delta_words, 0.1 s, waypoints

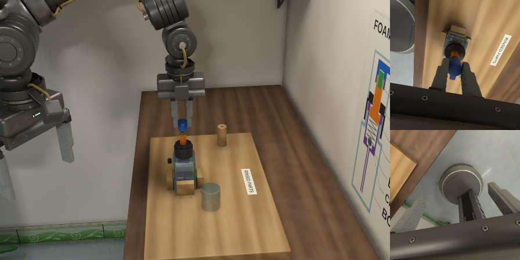R -255 394 607, 0 100 0, -52 0 -85, 110. L -46 521 1014, -1 100 0, 100 1 7, 22. Base. Camera 738, -1 47 88, 100 3 0

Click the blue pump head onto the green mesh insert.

R right 1 down 1 tipaway 0 L left 1 down 6 away 5 tipnear 6 tipright 1 close 12 B500500500
